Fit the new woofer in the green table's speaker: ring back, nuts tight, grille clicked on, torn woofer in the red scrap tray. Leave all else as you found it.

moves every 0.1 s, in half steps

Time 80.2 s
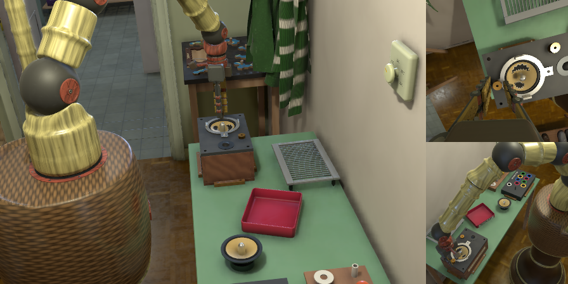C530 R497696657500600500477500403032e457554591

R498494496500622500500
R499496497500622500500
R497498498500622500500
R498496499500620500500
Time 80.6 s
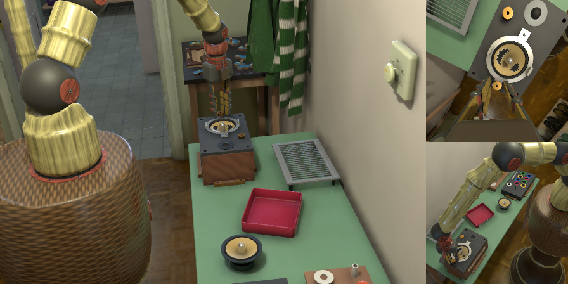C530 R497696657500600500412500452032e457554591

R498496499501620498468
R499496497501620498500
R498496496500614500500
R498494496500576500500
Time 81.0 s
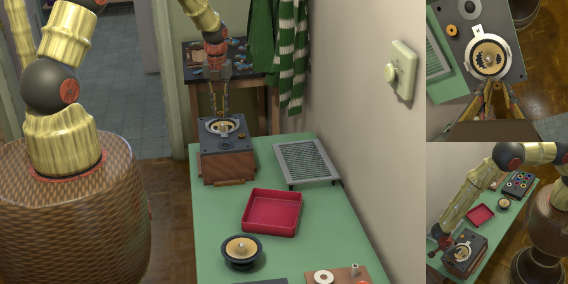C530 R497696656500600500404500529023e457554591

R498496499500532500500
Re507500514
hold
hold
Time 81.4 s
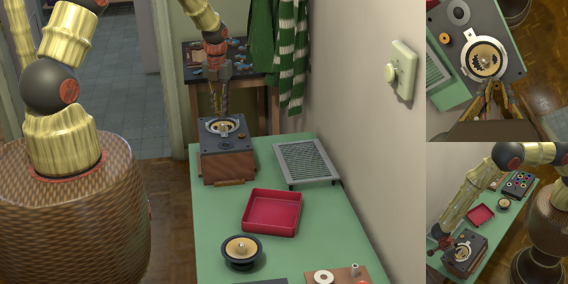C530 R497696656500600500406500535021e457553592

hold
hold
R501496498501454498500
R501496498501406498500
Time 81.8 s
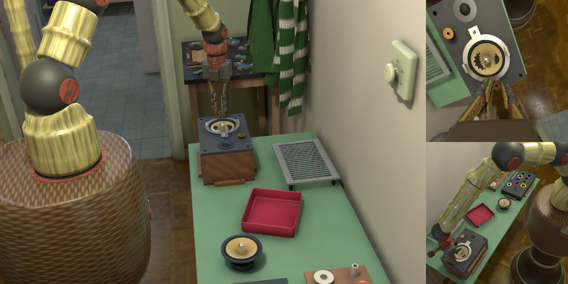C530 R497696656500600500401500517021e457553592

R501496498501380498500
R501496498501376498500
R501496498500376500500
R500496500502376501500
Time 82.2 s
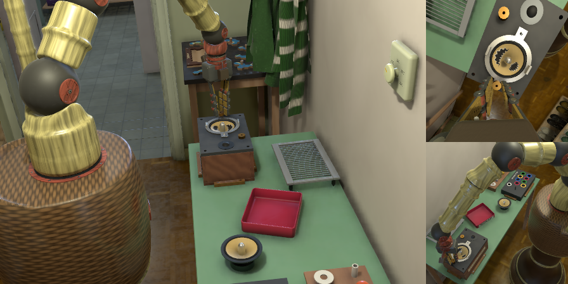C530 R497696656500600500421500438021e457553592

R500496500502376501500
R500496500502376501500
R498496499501376498500
R498496499501376498500
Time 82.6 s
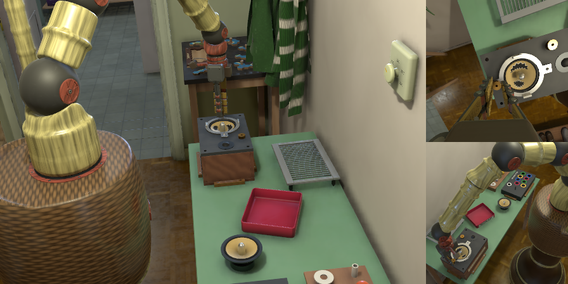C530 R497696656500600500493500400021e457553592

R498496499502376501500
R498496499502376501500
R498496499500378500500
R498496499500378500500
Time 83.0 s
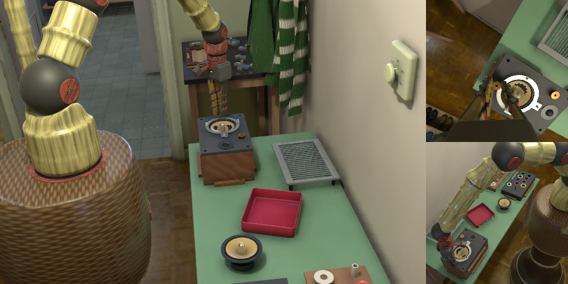C530 R497696656500600500569500428021e457553592

R498496499502378501500
R497496498502378501500
R497496498500380500500
R497496498500380500500
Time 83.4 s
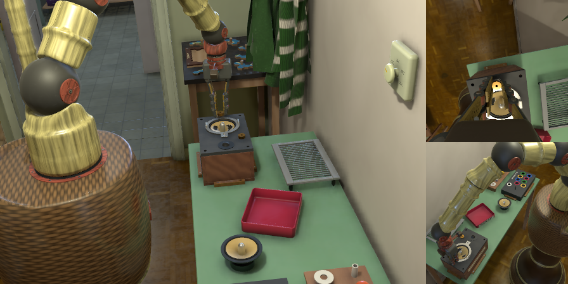C530 R497696657500600500600500503021e457553592

R497496498500378500500
R498496496500378500500
R498496496500378500500
R498496496500378500500
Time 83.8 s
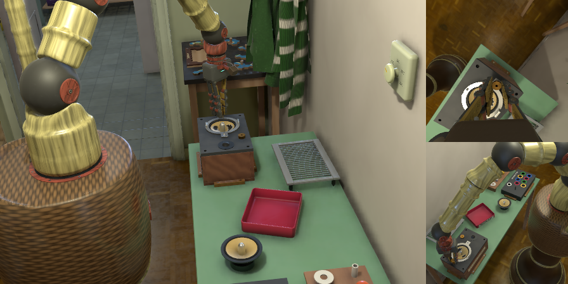C530 R497696657500600500564499577021e457553591

R498496496500378500500
R498496496500380500500
R498496496500380500500
R499496497500378500511
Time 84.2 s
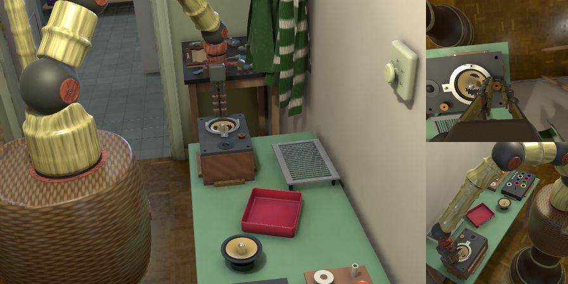C530 R497696657500600501487499599021e457553591

R499496497500378500500
R499496497500386500500
R499496497500426500500
R499496497500468500500
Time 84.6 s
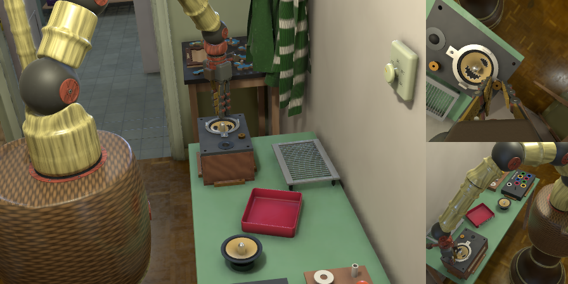C530 R497696657500600500430500571029e457553591

hold
hold
hold
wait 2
R499494497500544500500
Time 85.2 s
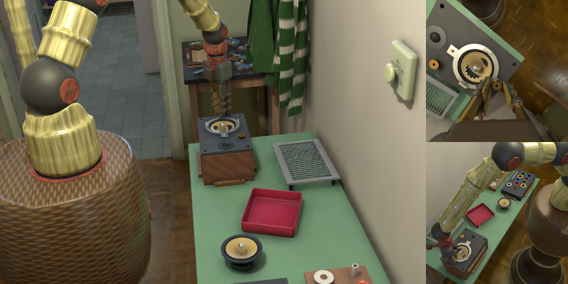C530 R497696657500600500430500572032e457553591

R499494497500586500500
R499496497500612500500
R498496499500612500500
R498496499500614500500
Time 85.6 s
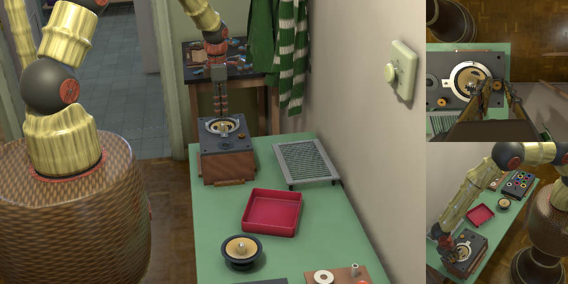C530 R497696657500600500498500600032e457553591

R498496499500614500500
R498496496498614499500
R498496496498612499500
R498496496500612500500
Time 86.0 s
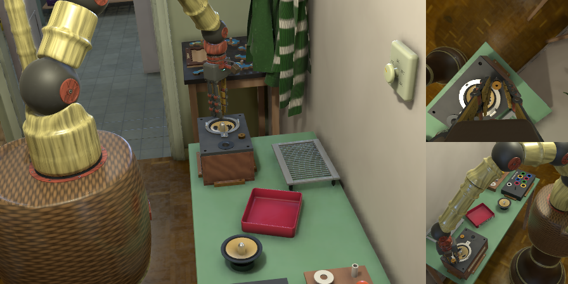C530 R497696657500600500569500573032e457553591

R499496497500614500500
R499496497500614500500
R498496499500612500500
R497496498500612500500
